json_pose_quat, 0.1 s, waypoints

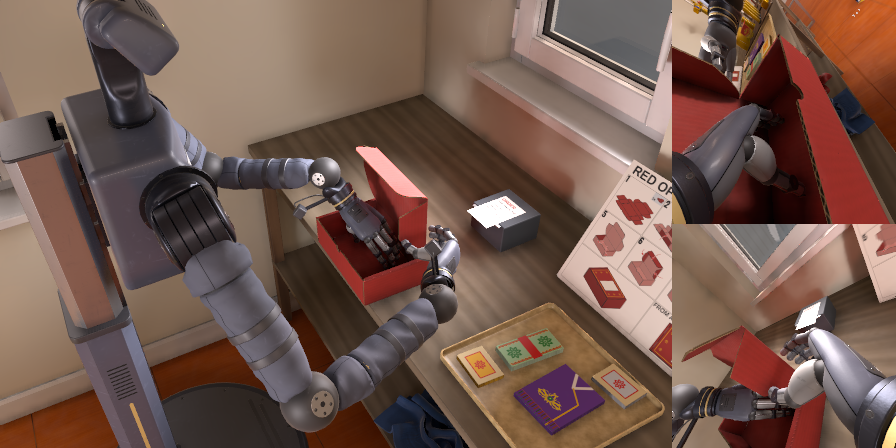R 544 -131 897, -6 98 -21, 100 7 0, 54, tips 14 12 124, 21 82 125, 4 81 126, -13 81 122, -28 84 109. L 500 4 773, 30 0 -95, -17 98 -6, 96, tips 14 15 121, 21 -102 126, 4 -106 125, -12 -107 122, -28 -104 102. Base. Camera -63 -1022 1808, 33 71 -63, 89 -45 -5
{"right": {"position": [0.544, -0.131, 0.897], "rotation": [0.459, -0.531, -0.568, -0.430], "gripper": 0.054, "thumb": [0.014, 0.012, 0.124], "index": [0.021, 0.082, 0.125], "middle": [0.004, 0.081, 0.126], "ring": [-0.013, 0.081, 0.122], "little": [-0.028, 0.084, 0.109]}, "left": {"position": [0.500, 0.004, 0.773], "rotation": [0.153, -0.087, 0.984, -0.016], "gripper": 0.096, "thumb": [0.014, 0.015, 0.121], "index": [0.021, -0.102, 0.126], "middle": [0.004, -0.106, 0.125], "ring": [-0.012, -0.107, 0.122], "little": [-0.028, -0.104, 0.102]}, "base": [0.000, 0.000, 0.000]}

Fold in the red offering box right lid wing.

{"right": {"position": [0.584, -0.086, 0.906], "rotation": [0.458, -0.532, -0.567, -0.430], "thumb": [0.016, 0.012, 0.124], "middle": [0.004, 0.081, 0.125], "ring": [-0.013, 0.082, 0.122]}, "left": {"position": [0.500, 0.009, 0.762], "rotation": [0.152, -0.091, 0.984, -0.010], "gripper": 0.089, "thumb": [0.018, 0.008, 0.123], "index": [0.022, -0.091, 0.127], "middle": [0.004, -0.107, 0.125], "ring": [-0.013, -0.106, 0.122]}}
